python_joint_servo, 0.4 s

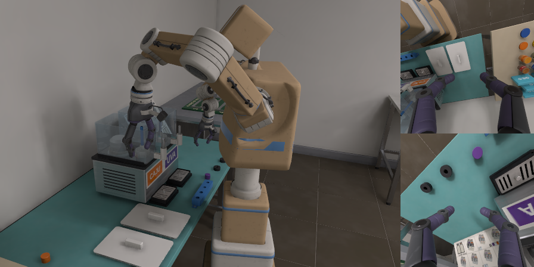R joints 86 77 -124 133 -65 -40 105, 217 -448 169, 14 -20 -97, 80 60 -1, 50, tips 0 -33 146, 0 33 147. L joints 150 45 -128 115 -77 36 37, 347 330 474, 8 -4 -100, 42 91 0, 48, tips 0 33 146, 0 -32 146. Torso joints 590. Base. Camera 106 1172 868, 7 -93 -37, -100 -9 3
right.servo_j([1.501, 1.344, -2.162, 2.327, -1.139, -0.694, 1.832])
right.gripper.move(0.050)
right.move_thumb(0.000, -0.033, 0.146)
right.move_index(0.000, 0.033, 0.147)
left.servo_j([2.623, 0.780, -2.235, 2.007, -1.342, 0.624, 0.646])
left.gripper.move(0.048)
left.move_thumb(0.000, 0.033, 0.146)
left.move_index(0.000, -0.032, 0.146)
torso.move(0.590)
base.move(0.000, 0.000, 0.000)

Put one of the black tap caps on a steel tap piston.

right.servo_j([1.071, 1.338, -2.130, 2.193, -0.738, -0.889, 1.817])
left.servo_j([2.622, 0.779, -2.236, 2.006, -1.342, 0.624, 0.646])
left.gripper.move(0.049)
left.move_thumb(0.000, 0.033, 0.145)
